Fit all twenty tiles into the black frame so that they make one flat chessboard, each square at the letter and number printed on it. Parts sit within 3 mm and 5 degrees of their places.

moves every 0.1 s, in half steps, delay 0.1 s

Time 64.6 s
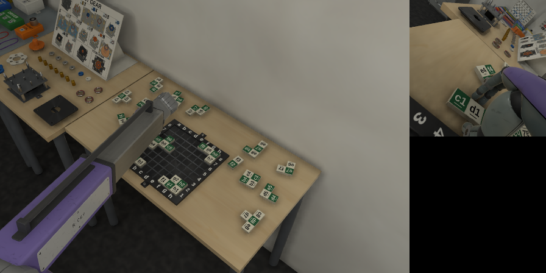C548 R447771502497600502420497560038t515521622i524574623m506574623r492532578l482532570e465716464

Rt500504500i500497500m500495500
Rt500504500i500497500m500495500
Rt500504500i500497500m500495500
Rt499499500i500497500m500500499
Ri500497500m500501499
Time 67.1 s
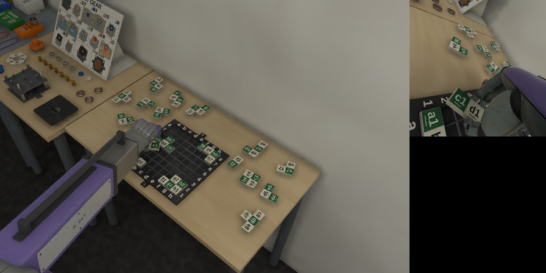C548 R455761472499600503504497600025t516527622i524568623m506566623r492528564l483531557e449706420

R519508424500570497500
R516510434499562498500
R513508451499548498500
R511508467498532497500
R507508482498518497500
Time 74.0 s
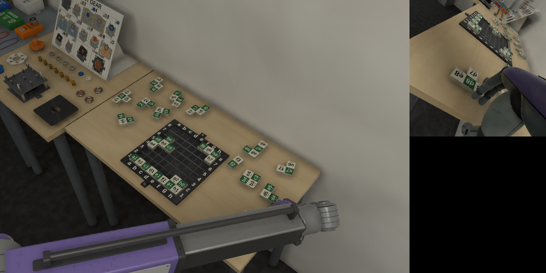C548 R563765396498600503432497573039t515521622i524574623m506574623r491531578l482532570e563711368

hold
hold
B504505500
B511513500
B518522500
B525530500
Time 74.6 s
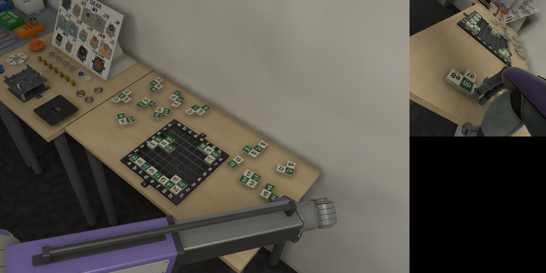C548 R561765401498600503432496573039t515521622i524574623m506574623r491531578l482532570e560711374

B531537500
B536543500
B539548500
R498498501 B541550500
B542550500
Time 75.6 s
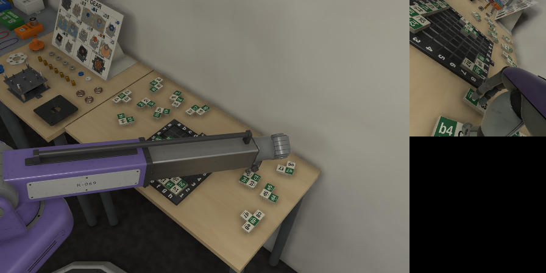C548 R540765457498600502432497573039t515521622i524574623m506574623r491531578l482532570e540711427

B516519500
B507509500
hold
hold
hold
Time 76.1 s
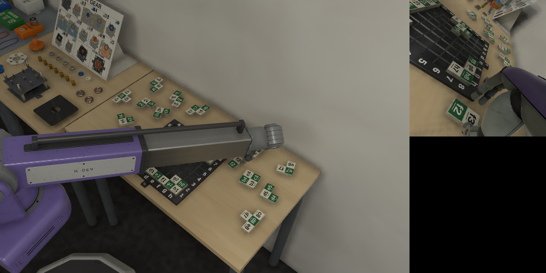C548 R537765465498600503432497573039t515521622i524574623m506574623r491531578l482532570e536710437

hold
hold
hold
R502500503
R505504506
R504510505500498500500
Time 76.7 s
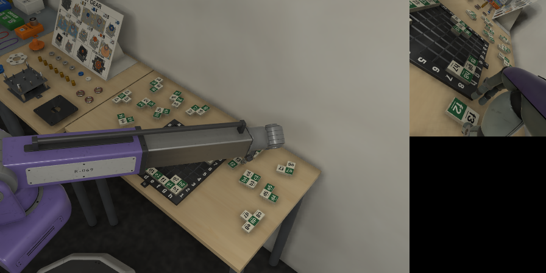C548 R537766465498600503432497573039t515521622i524574623m506574623r491531578l482532570e536711438

R500516500
R499520498
R497520500
R498514501
R500508500
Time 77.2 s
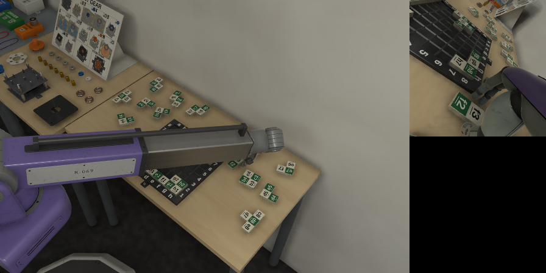C548 R537771466498600503431496573039t515521622i524574623m506574623r491531578l482532570e537715438

R499504498
hold
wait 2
Rt500504500i500497500m500496500
Rt500505500i500496500m500495500
Rt500505500i500496500m500495500
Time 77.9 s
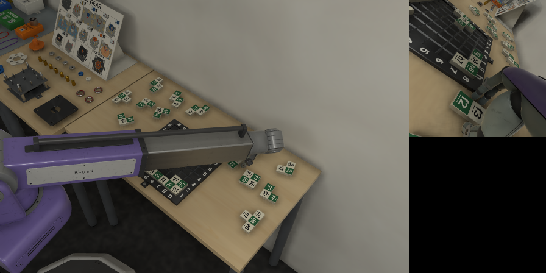C548 R537772466498600503431497573038t515521622i524574623m506573623r491531578l482532570e537716438

Rt500504500i500496500m500495500
Rt500504500i500496500m500495500
Rt500501500i500496500m500497500
Rt499499500i500495500m500500499
Rt500505499i500499500m500497499r500500499
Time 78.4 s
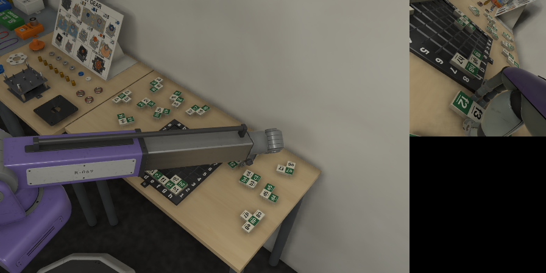C548 R537771466498600503431497573027t516526622i524568623m506567623r491531578l482532570e537716439

Rt501511497i499498499m500495498r500499497l501500498
Rt502515496i499497499m500493498r500499496l502499496
R500494500i499495499r500499496
R500486500t501512497m500492498r500499496l502499496
R497478500i499494499r500499496l501499496
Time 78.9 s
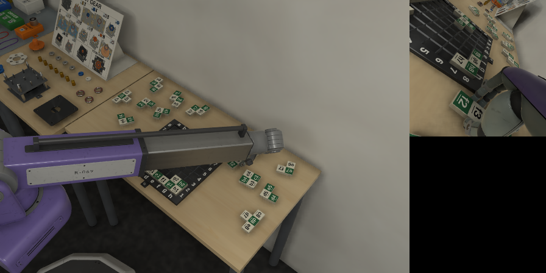C548 R538771466498600503431497573025t516527622i524568623m506567623r492530575l483531567e537716439

R497474500r500499496l501499496
R493472498t500512496r500499496l501499496
R484474495r500499496l501500497
R463478490500498500500r500499496l501500497
R438480486r500499496
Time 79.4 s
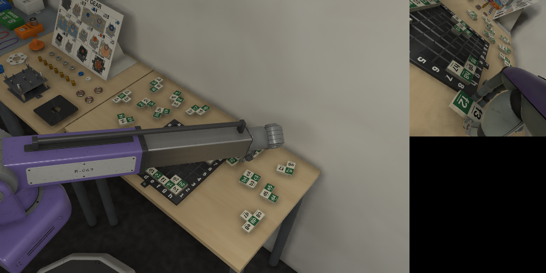C548 R535765465498600503431497573025t516527622i523567623m507567623r492529569l484530560e533710438

R414482481500496500500
R398486476500494500500i500495499r500500496l500501499
R392490475500494500500
R389494474500494503500
R389500474500494503500
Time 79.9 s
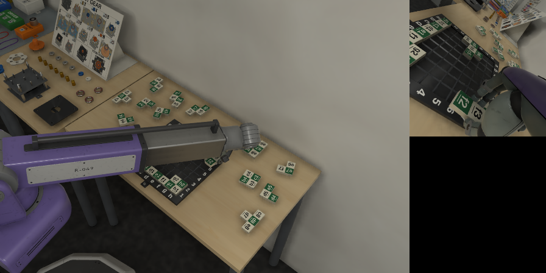C548 R514761460499600503429497570025t516527622i524567623m507567623r492528566l483531557e514707433

R391504473498494501500
R395508475500494500500r500501497
R409510480
R429512485500496503500
R457512489
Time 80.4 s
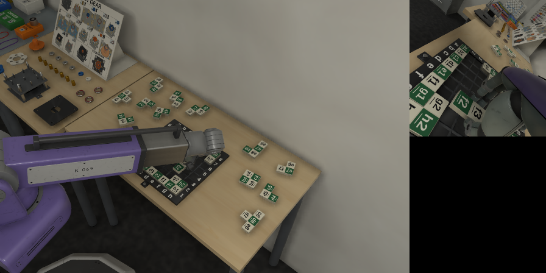C548 R484763454498600503425497566025t516527622i524567623m507567623r492529564l483531557e485707427

R478510494
R490504497
hold
hold
hold
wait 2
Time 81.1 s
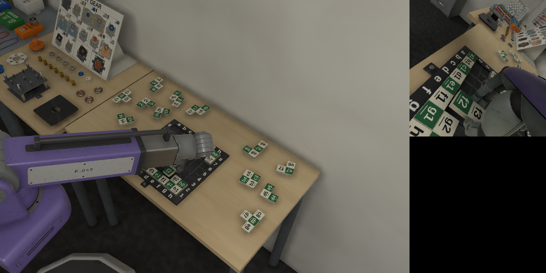C548 R480765453497600502425497566025t516527622i524567623m507567623r492529564l483531557e483709426

hold
R503500500
hold
R500498500
hold
R499502498502498499500
R499512496506494498500
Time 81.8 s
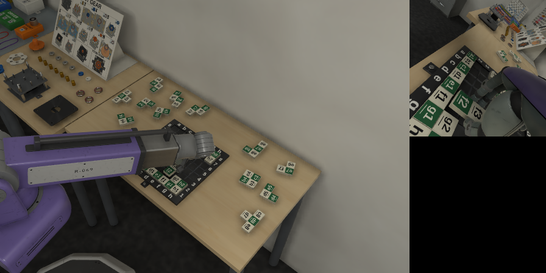C548 R480765453497600502424497565025t516527622i524567623m507567623r492529564l483531557e483708427

R499516496506494498500t501512497m499492497
R499518498
R499516498
R499510498
R500504500
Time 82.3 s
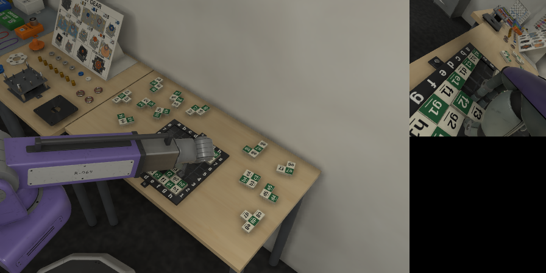C548 R480769452498600505423495563025t516527622i524567623m506566623r492529564l483531557e483712426

hold
R500500500
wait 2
R499502498500498500500t500506499i500498500m500496499r500500499l501500500
Rt500501500i500501500m500501500r500500499l499500500
R500502500500498500500t500499500r499500500l500500501
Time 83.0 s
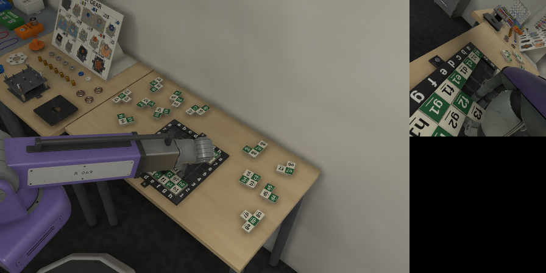C548 R480770452498600505422495562026t516526622i524567623m506566623r493529564l483531556e483713426

R500502500i500501500m500501500r499500500l500500501
Rt500499500i500501500r500500501l501500500
Rt500498500i500501500m500501500r501500500
R500496500t500494500i500505500m500505500l501500501
R500492500t500493500m500507500r499501505l500500502
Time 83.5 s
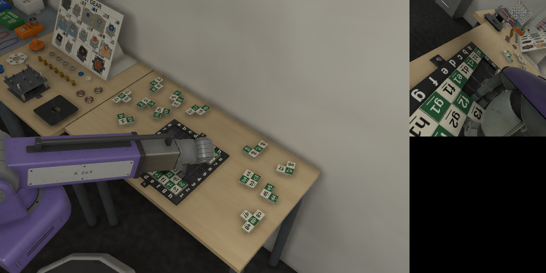C548 R480770452498600505422496562029t516525622i524569623m506568623r492529565l483531557e483713426

R500486500t499496500m500505500r499501506l500500508
R499482498t499500500l500500506
R499480498r499501508l499501509
R498480501t500501500r499501507
R494484512r500501504l500501505
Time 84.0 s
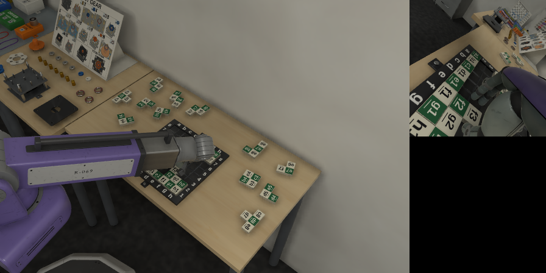C548 R480766452498600505422495562039t515520622i524574623m506574623r491530574l482531565e483710426

R487486527r500501502
R477488554l500501502
R466488579l500501502
R454488600498500501500l500501502
R448490612
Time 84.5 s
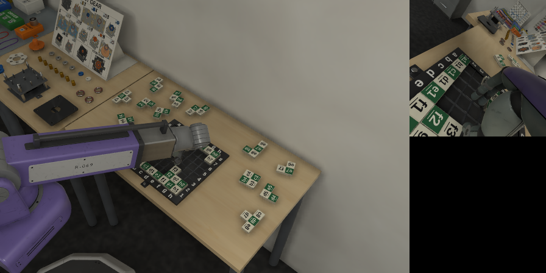C548 R475763463498600505422496562039t515521622i524574623m506574623r491531578l482532569e479707435

R446492616
R447494618
R447496618
R446500619501500502500
R446502619
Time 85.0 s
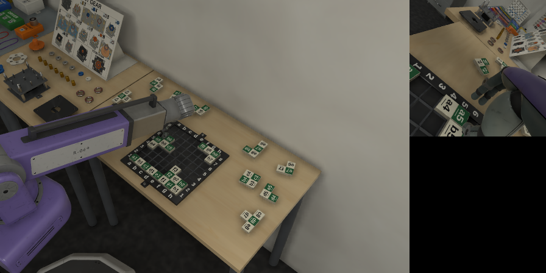C548 R462762494498600503422497562039t515521622i524574623m506574623r491532578l482532570e469706462

R447504618
R447506618500502500500
R448510615
R452512607
R460512591
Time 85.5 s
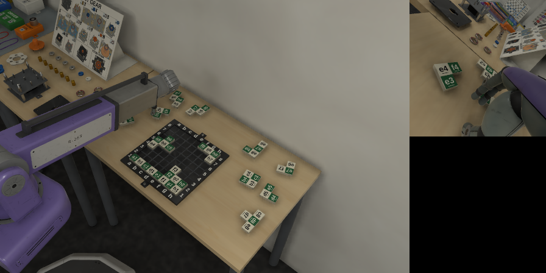C548 R447764528498600501422498562039t515521622i524574623m506574623r491532578l482532570e457709495

R472508560
R483508535
R493504515
hold
hold
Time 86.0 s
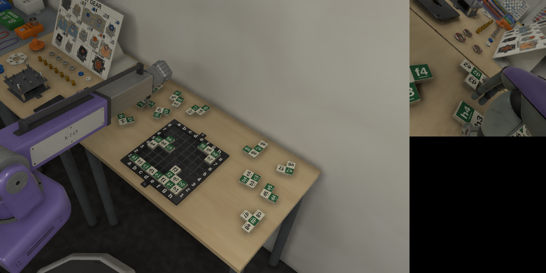C548 R441766540498600502422497562039t515521622i524574623m506574623r491532578l482532570e454711504

R500498497
hold
hold
R500498497
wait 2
R499506496
R499514496501498502500
R499518496
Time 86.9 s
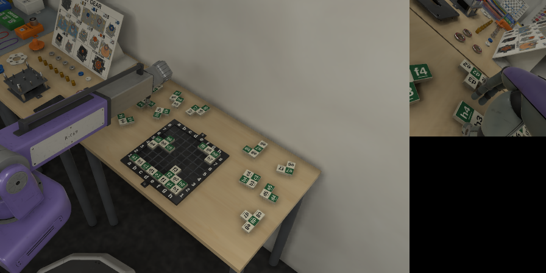C548 R441767540498600502422497562039t515521622i524574623m506574623r491532578l482532570e454711503

R500516497
R500512497
R499508498
hold
hold
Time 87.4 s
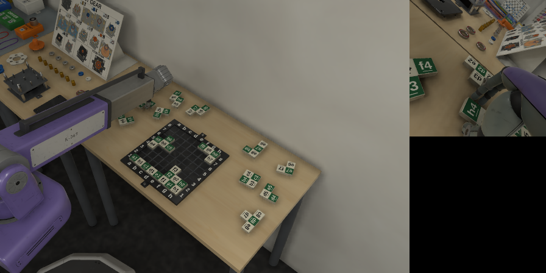C548 R441771540497600503421496562039t515521622i524574623m506574623r491532578l482532570e454715503

hold
R502498499t500504500i500496500m500495500
Rt500505500i500495500m500494500
Rt500505500i500495500m500494500
Rt500505500i500495500m500494500
Rt500504500i500495500m500494499
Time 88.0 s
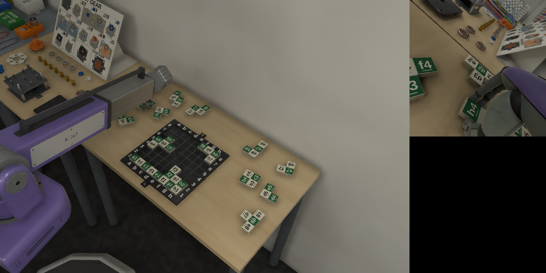C548 R441771540497600503421496562029t515525622i524569623m506569623r491532578l482532570e454715503

Rt500499500i500494500m500498499
Rt500505499i499498500m500497499
Rt501510497i499497499m500496498r500499496l501499498
Rt501515496i499496499m500494498l501499496
Rr500499496l502499496
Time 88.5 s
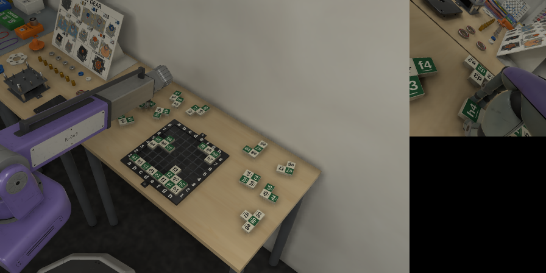C548 R441771540497600503421496562026t515526622i524567623m506566623r491531576l482532568e454715503

R500494497i499493499m500492498r500499496l502500496
R500486497r500499496l502500496
R500478497t501513496r500499496l501499496
R499472498r500499496l500499496
R502472493500504500500r500499496l500499496
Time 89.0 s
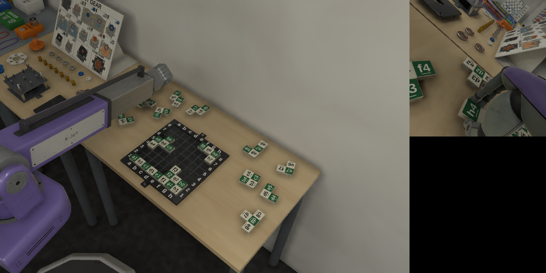C548 R441768540497600503421496562025t515526622i524566623m507566623r492530572l484531562e454713503

R508476487500512500500
R518482470500530500500r500499496l500500498
R529484449500550500500
R541486430500566500500r500500496l500501499
R549488417500578500500
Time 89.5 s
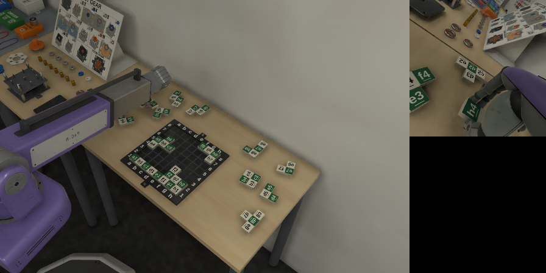C548 R446763532498600503441496581025t515526622i524566623m507566623r492528567l483530558e453708493

R552490412500584500500
R553490414500586500500r500500497
R560492419499588498500
R564492426499588498500
R570494434500588497500
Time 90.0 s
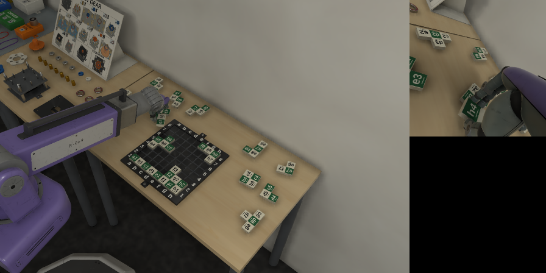C548 R462761509499600504522497597025t515526622i524566623m507566623r492528564l483531556e445705460

R577496443499586496500
R581498445498588497500
R579498445499586498500
R572498435498586497500
R562500422498588497500
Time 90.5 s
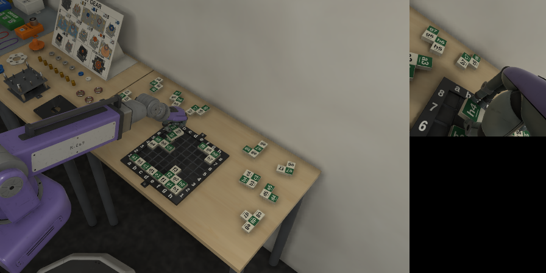C548 R480761495501600503580497559025t515526622i524566623m507566623r492528564l483531557e444704455

R550500406498590497500
R538502393498588497500
R531504383496588498500
R527506378496590498500
R526508389497584500500
